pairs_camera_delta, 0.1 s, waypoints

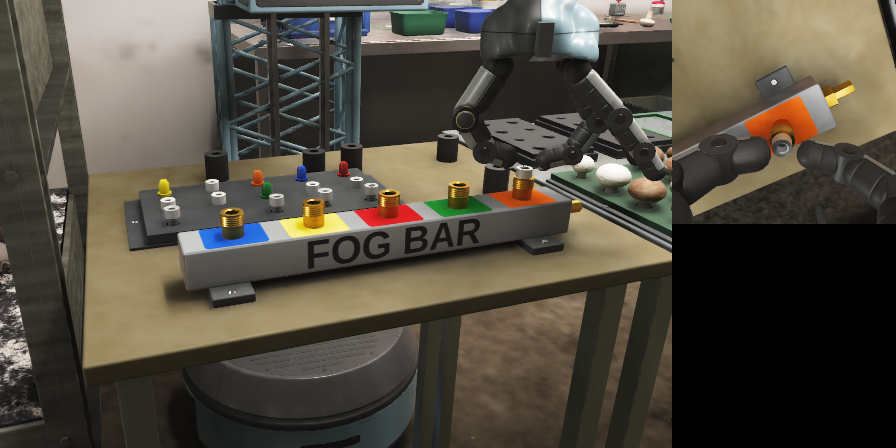R 206 -64 684, 2 93 36, 98 5 -19, 19, tips 0 -22 158, 30 119 162, 0 20 160, -30 121 160. Camera 293, 0 -92 -39

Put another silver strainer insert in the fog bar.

position x=-51 y=-29 z=+15 grip=+1 thumb thumb_x=+0 thumb_y=+0 thumb_z=+0 index index_x=+0 index_y=+6 index_z=-4 middle middle_x=+0 middle_y=+1 middle_z=+0 ring ring_x=+0 ring_y=+3 ring_z=-3
